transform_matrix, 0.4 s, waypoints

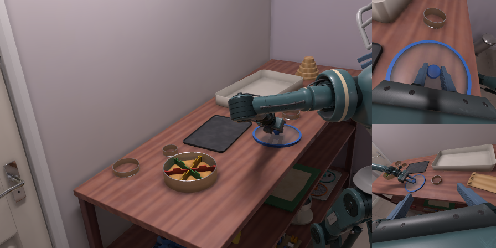R 444 -132 269, 32 83 -45, 91 -40 -9, 110. L 373 284 32, 52 -52 -68, -72 -70 -1, 30. Base. Camera -1124 879 864, 89 -11 -44, -16 -98 -7
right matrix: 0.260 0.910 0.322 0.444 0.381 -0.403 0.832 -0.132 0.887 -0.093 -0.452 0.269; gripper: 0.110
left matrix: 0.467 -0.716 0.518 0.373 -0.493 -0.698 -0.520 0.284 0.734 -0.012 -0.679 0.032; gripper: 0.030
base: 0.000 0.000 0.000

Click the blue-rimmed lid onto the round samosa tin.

left matrix: 0.474 -0.716 0.513 0.373 -0.495 -0.699 -0.517 0.285 0.728 -0.009 -0.685 0.077; gripper: 0.000
